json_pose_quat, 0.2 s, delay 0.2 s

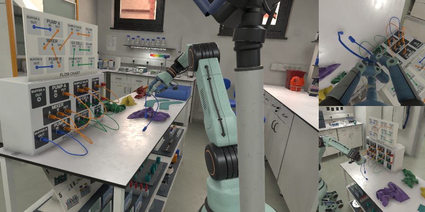R 368 -373 228, 56 41 -72, 60 41 69, 11, tips 0 28 103, 5 1 144, -7 3 145. Base. Camera 25 657 455, 26 -93 -25, -95 -29 8
{"arm": {"position": [0.368, -0.373, 0.228], "rotation": [0.166, 0.428, 0.824, 0.332], "gripper": 0.011, "thumb": [0.000, 0.028, 0.103], "index": [0.005, 0.001, 0.144], "middle": [-0.007, 0.003, 0.145]}, "base": [0.000, 0.000, 0.000]}

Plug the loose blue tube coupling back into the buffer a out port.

{"arm": {"position": [0.377, -0.296, 0.189], "rotation": [0.138, 0.364, 0.856, 0.341], "gripper": 0.000, "thumb": [0.000, 0.028, 0.102], "index": [0.002, 0.001, 0.143], "middle": [-0.002, 0.001, 0.143]}}
